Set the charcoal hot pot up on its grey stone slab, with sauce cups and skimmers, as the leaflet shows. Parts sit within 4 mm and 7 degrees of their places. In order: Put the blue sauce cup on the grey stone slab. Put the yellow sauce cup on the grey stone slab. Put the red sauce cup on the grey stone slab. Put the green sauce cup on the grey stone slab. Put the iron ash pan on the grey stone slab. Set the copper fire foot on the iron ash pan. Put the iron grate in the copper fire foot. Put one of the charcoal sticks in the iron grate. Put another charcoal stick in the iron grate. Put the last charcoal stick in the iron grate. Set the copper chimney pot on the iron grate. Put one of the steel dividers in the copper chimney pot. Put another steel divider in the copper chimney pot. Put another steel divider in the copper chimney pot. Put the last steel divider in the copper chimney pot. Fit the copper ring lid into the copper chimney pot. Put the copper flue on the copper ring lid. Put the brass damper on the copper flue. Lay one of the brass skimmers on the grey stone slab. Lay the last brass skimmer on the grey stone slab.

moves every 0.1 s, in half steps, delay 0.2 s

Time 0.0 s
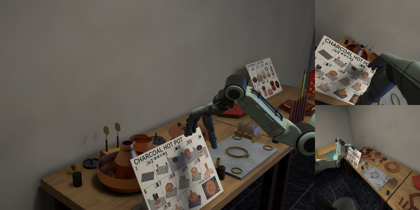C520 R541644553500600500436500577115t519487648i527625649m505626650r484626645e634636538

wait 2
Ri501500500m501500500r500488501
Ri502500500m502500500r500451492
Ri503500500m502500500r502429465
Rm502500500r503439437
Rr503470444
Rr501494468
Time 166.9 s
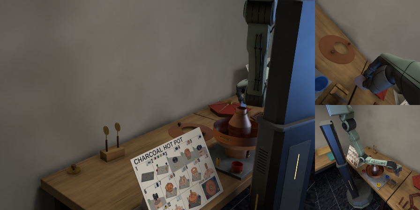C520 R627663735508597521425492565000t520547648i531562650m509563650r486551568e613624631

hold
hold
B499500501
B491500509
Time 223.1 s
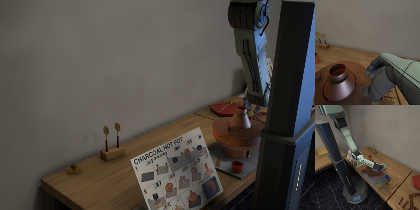C520 R624659682468591475442502582038t520527649i527585650m505585650r484586645e610615608

Rt500499501i500503501
Rt500489502i501512503m500508502r500492497
Rt500477502i502528502m501521502r501474482
Rt501471500i503531500m502531502r502463457
Rt500471497i502527496m503532498r502473447
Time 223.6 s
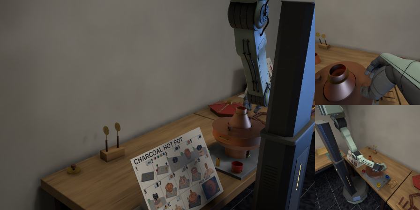C520 R624659682467591474442502582050t519522650i528592652m505589651r484581643e610615608

Rt500480497m502522498r502489460
Ri501507498m501511498r500501479
Rr500500490
Rr500500494
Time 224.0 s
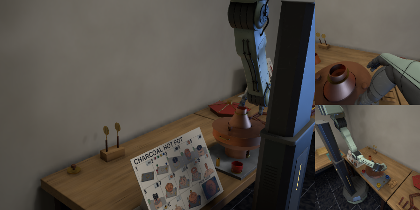C520 R624659682467591474442502582115t520489648i530624649m508624650r487548588e610615608

R497496499t500505501i500495501m500498500
R484484505503490498500t500509501i500492501m500495500
R465474511508478498500t500512501i500490501m500491500
R436484521510468497500t500511500i500490500m500490500
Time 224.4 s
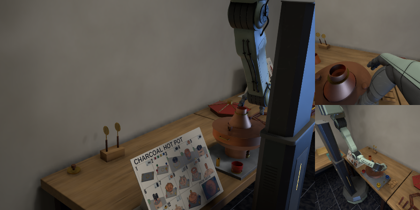C520 R623658682468591474441502581114t520490648i531622650m508625650r487549580e610615608

R412502528512462497500t500510500i500490500m500489500
R396514533515456498500t500504500i500497500m500489500
R390522534516452500500t500503500i500497500m500495500
R389526532517452502500t500502500i500501500m500501500
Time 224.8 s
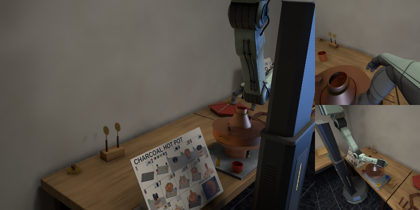C520 R608656687477594475423497563088t520504649i531609650m508612650r487549580e603615614

R389526532518452503500t500508500i500498500m501500500r500500499
R388526531519452505500t500501500i500501500m500498500
R388526526518454508500t500501500m500499500
R385528514517454509500t500497500i500498500m500498500
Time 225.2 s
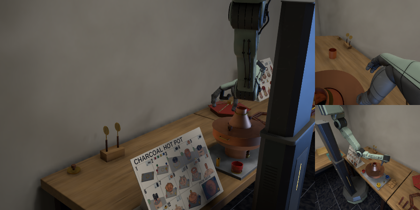C520 R584662695485597480405491529081t520508649i531609650m508610650r487549580e594612622

R386530504516454512500
R390532486514454513500t500498500
R392530470514454513500
R400532452513456514500
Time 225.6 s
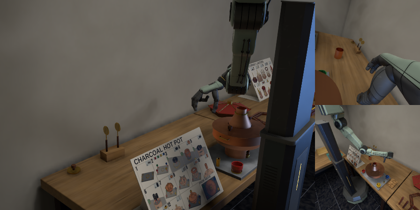C520 R559668698484598486402483492081t520507649i531607650m508607650r487549579e584608629

R408532438510460513500
R418532423505476509500
R428530412503490505500
R436528403
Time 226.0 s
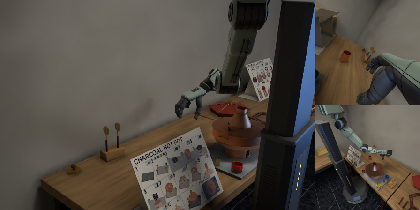C520 R535676685480597489412477459082t520506649i531607650m508607650r487549579e575612624

R443526399
R448526396
R451526397
R451526401
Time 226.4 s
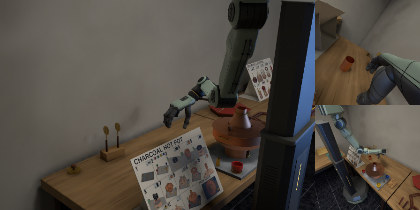C520 R522682663479597490412477458082t520506649i531607650m508607650r487549579e571623602

R455524408498500501500
R463520420
R467518431
R474514448
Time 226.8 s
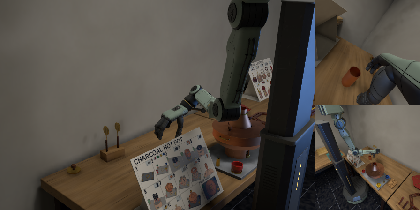C520 R512687643480597490412477458082t520506649i531607650m508607650r487549579e572628584

R482510462
R491504480
hold
R500500500
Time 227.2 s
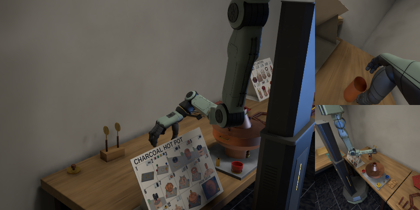C520 R507690634479597489412477458082t520506649i531607650m508607650r487549579e573629578

hold
R500504500t500501500m500498500
R501522502t500504500i500497500m500495500
R501540502
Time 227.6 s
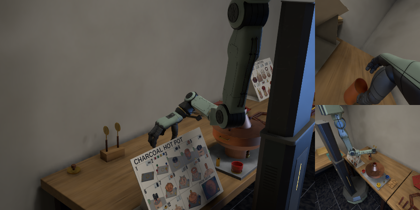C520 R507690634479597489412476458082t520506649i531607650m508607650r487549579e573629578

R501546502t500504500i500497500m500495500
R501542502t500504500i500497500m500495500
R500532500501500502500t500504500i500497500m500495500
R500520500t500504500i500496500m500495500
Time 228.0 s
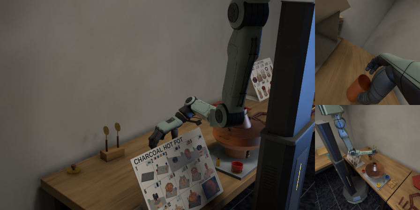C520 R507698634479597489412476458073t520510649i531604650m508601650r487549579e572629580

R500508500t500504500i500496500m500495500
Rt500504500i500496500m500495500
Rt500504500i500496500m500495500
Rt500504500i500495500m500499500
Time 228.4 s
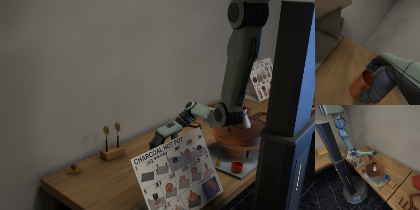C520 R507702634478597489413475458063t520515649i531599650m508595650r487549579e572629581

Rt500499500i500495500
Ri500495500
Ri500499500
Rt500506499i500497499m500497499
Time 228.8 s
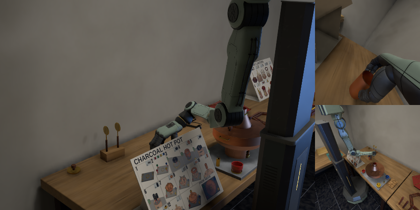C520 R507702634478597489412476458059t520515649i531594650m508594650r487549579e572629580

Rt500513499i499495499m500494499r500500497
Rt501517498i499492499m500492498
Rr500500496
Rt501516498i499491499m500492498r500500497
Rr500500497
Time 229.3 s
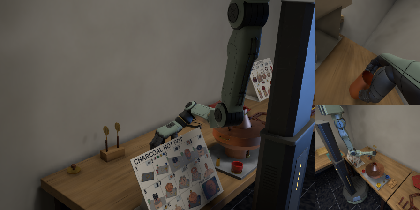C520 R507702634478597489412476458055t520517649i530592650m508592649r487549575e572629580

Rr500500497
Rr500501497
R500498500
R500478500500504500500r500501497
R500452500500510500500
R503428501500520500500i500492499r500501497
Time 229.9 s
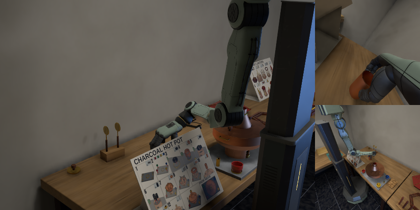C520 R507701634478597489412476459055t519517649i530592650m508592649r487550571e572629579

R506414499500528500500
R512404500500532500500
R518398503500534500500r500501499
R527394507498536501500
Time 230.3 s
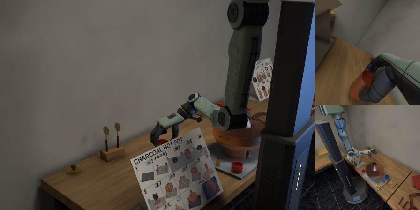C520 R509682635477597494406476477055t519517649i531592650m508592649r487551568e576630568

R538392510498540501500
R553398515500540500500
R570408521500540500500
R585424527500542500500
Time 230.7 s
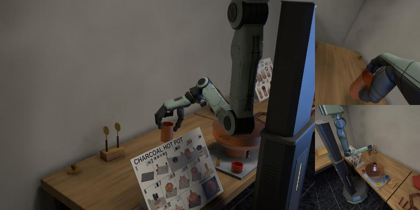C520 R517659637476597501403476505055t519517649i531592650m508592649r487552568e579630558

R597444531499542498500
R605456533499540498500
R608464534499540498500
R610468533499540498500
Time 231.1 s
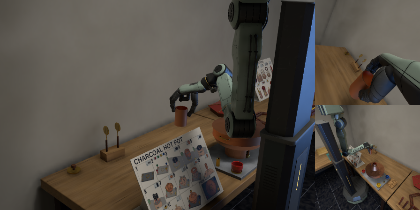C520 R538645643476597509410475535055t519517649i531592650m508592649r487552568e576629553

R611468535499540498500
R612466537500542496500
R612468537500542496500
R611468535498540497500
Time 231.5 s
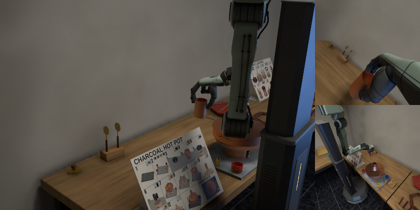C520 R559638650479597514422474558055t519517649i531592650m508592649r487552568e573629556

R611466535499540498500
R609466536501540497500
R604468534498540497500
R593474529498536497500
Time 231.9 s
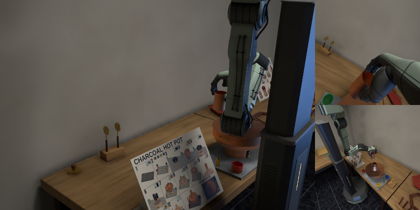C520 R583631657484597520443475579055t519517649i531592650m508592649r487552568e576630565

R582482526501530497500
R563496521501524497500
R540514513499518498500
R520520507499510498500
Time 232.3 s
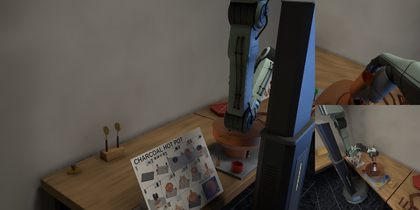C520 R602626663490597522464476590055t519517649i531592650m508592649r487552568e581630572

R508510502501504497500t502517498i499492499
R502502499
hold
hold
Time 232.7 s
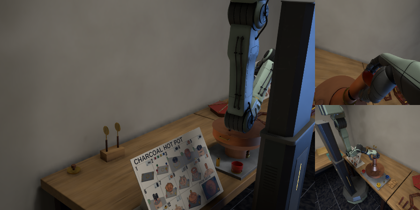C520 R606629664492597523470476592055t520517649i531592650m508592649r487552568e580630570

R500500500
R500506500501500502500
R499510498
R499510498
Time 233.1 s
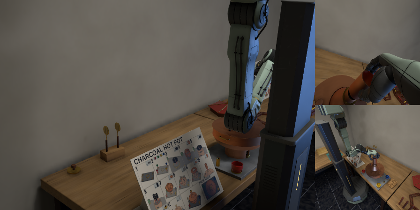C520 R606630664492597523470476592055t520517649i531592650m508591649r487552568e580630570

R500510500
R500510500
R500510500
R499510498
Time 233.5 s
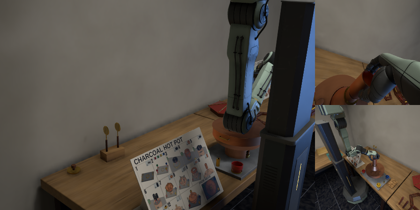C520 R606632664492597523470476592055t520517649i531592650m508591649r487552568e579630569

R499510498
R500510500
R500510500
R500510500
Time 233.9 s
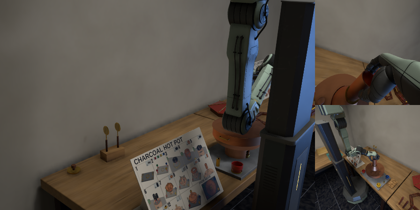C520 R606635664492597523470476592055t520517649i531592650m508591649r487552568e578630567

R500510500
R500510500
R500512500
R500512500
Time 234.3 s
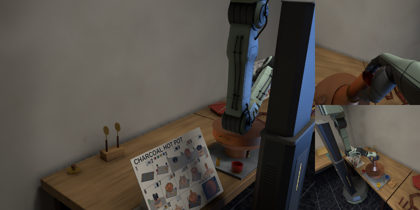C520 R607637664492597523470476592055t520517649i531592650m508591649r487552568e577630566

R500510500501500502500
R500510500
R500510500
hold
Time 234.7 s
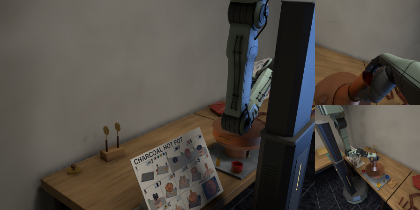C520 R607640664491597523470475592055t520517649i531592650m508591649r487552568e576630565

hold
Rt501513498i499494499m500494499
Rt500505500i500498500m500498500
Rt500499500i500501500m500501500
hold
Rt500499500i500501500m500501500
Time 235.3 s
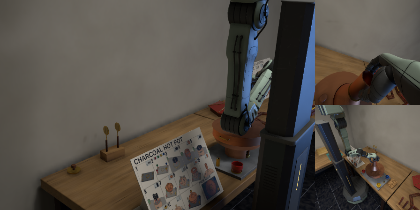C520 R607640664491597523470475592056t520517649i531593650m508592650r487552568e576630565

Rt500499500
Rt500497500i500502500m500502500
Rt500494500i500508500m500507500r500499503
Rt500493500i500509500m500510500r500498507
R500498500t500496500m500507500r500497508
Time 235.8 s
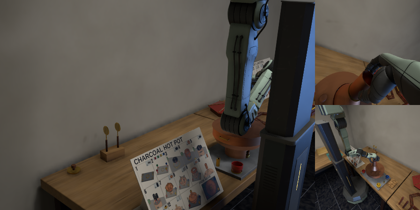C520 R606640664491597523470475592064t520513649i531596650m508596650r487551568e576630565

Rt500499500r500498508
Rr500499505
R500496500t500503500i499499500m500498500r500500504
R500476500t500506500i499495500m500495500
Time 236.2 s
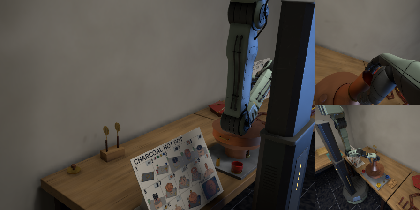C520 R606640664491597523470475592074t519509649i531603650m509603650r487548578e576630565

R498452501t500509500i500491500m500491500
R496428500500496500500t500511500i500489500m500490500
R487414501500492500500t500511500i500489500m500489500
R464414505500492500500t500498500i500494500m500498500
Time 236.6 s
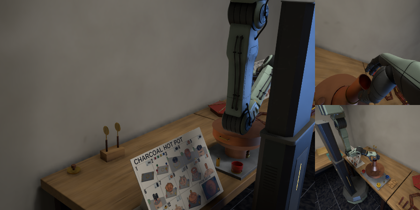C520 R606630664491597524469475592058t520517649i531595650m509594650r487549580e579630569

R435430508500492500500t500502500m500498500r500500499
R410472509498490501500t500499500i500498500m500499500r500499500
R395514510498490501500t500504500i500496500m500495500r500500501
R390538511501490502500t500505500m500495500r500500501
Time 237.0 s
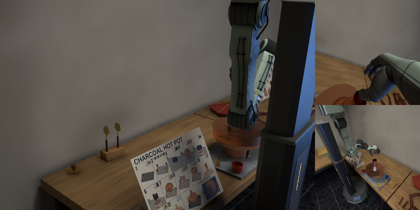C520 R593617666490597522463476590049t520521649i531588650m508590650r487548579e583629576

R392544510501490502500t500505500
R395546510501492502500t500501500m500499500
R399550510503492501500t500506499i500497499m500497499r500500498
R408566510504490502500t500501500i500500499m499500500r500500499
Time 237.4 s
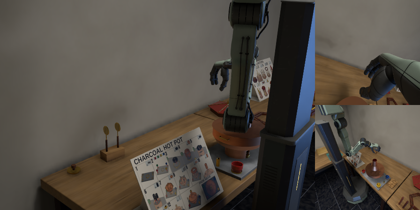C520 R567627669489597521457476587041t520525649i531585650m508585650r487548580e577630567

R423584508502490503500t500503500i500499500m500499500
R445600505501492502500t500499500i500502500m500501500r500500501
R464608502501492502500m500501500
R478610501501492502500i500501500
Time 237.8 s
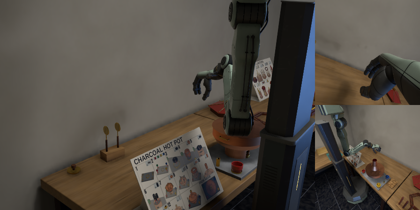C520 R551645671487597520451476584037t520528649i531584650m508584650r487548580e577630557

R486604499503492501500
R493592500503492501500
R499578498t500501500
R500562500501496502500
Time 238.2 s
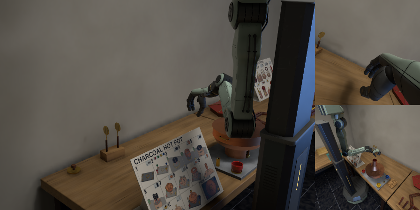C520 R548664671486597520446475581039t520527648i531585650m508585650r487548580e577629553

R499546498
R500524500
hold
hold
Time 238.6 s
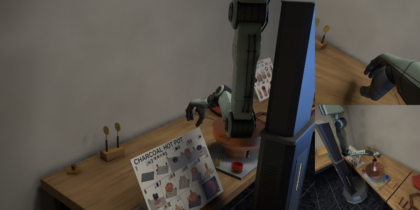C520 R548674671485597520445475580038t520528648i531585650m508585650r487548580e577629552

R502500499
R502510499e500510500
R500526500e500526500
R500540500e500538500
R500550500e500542500
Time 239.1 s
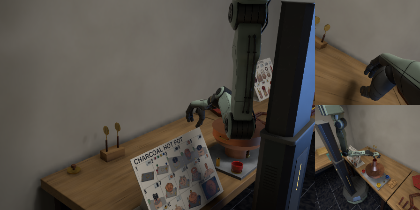C520 R548679671485597520445475580038t520528648i531585650m508585650r487548580e577632552

R500552500e500542500
R500544500e500542500
R500538500e500542500
R500528500e500542500
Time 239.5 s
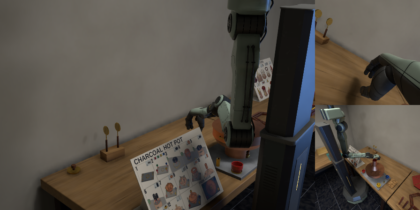C520 R548688671485597520445475580038t520528648i531585650m508585650r487548580e577641552

R500514500e500526500
hold
hold
hold
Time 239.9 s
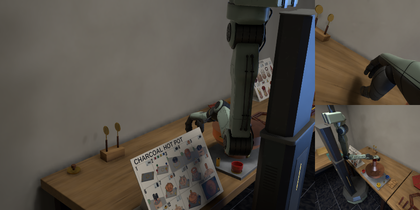C520 R548692671485597520445475580038t520528648i531585650m508585650r487548580e577647552

hold
R476494491499496498500
R450488483498494497500
R429478477500494496500
R416468471500494496500
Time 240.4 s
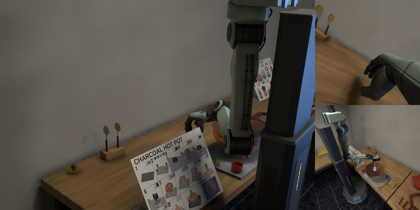C520 R545691670485597519443476579038t520528648i531585650m508585650r487548580e578646551

R406458467497494495500
R403454464498492497500
R404450459499490498500
R407448452498488501500
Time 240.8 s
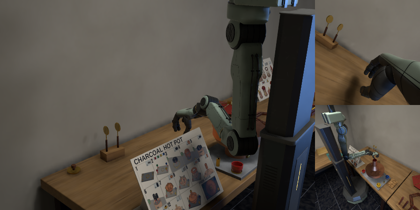C520 R523682662489598518438479576038t520528648i531585650m508585650r487548580e582646553

R409446444501486502500
R414444437502488503500
R421446433504492502500
R429450430505494501500
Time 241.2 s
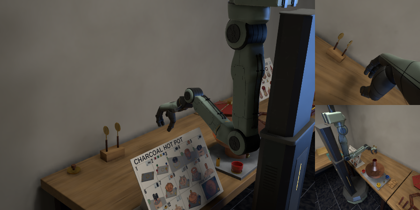C520 R506672652488598518433479571038t520528648i531585650m508585650r487548580e584647557

R435452432505494501500
R440456433504496500500
R443460434505500497500
R446462435505500497500
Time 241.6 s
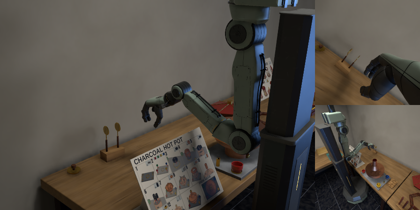C520 R490661637487597522430475567038t520528648i531585650m508585650r487548580e584647561

R446464435505500497500
R446466435506502494500
R439466431507504492500
R433468428506506490500
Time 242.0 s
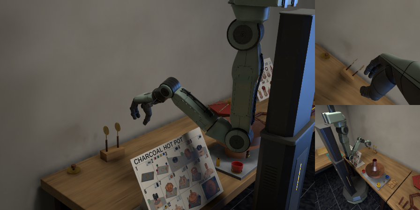C520 R476651621491596528430474567038t520528648i531585650m508585650r487548580e577647566

R423468424505506488500
R415470422505504485500
R405478426503504482500
R397486435499502482500
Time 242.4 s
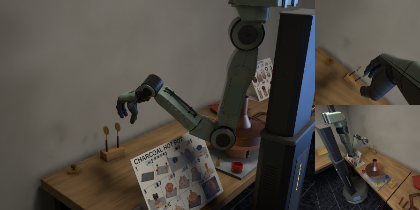C520 R463645607500595533431476569038t520528648i531585650m508585650r487548580e554645567

R389498453495496484500
R385512470492490486500
R387526489488484488500
R391540508485480495500
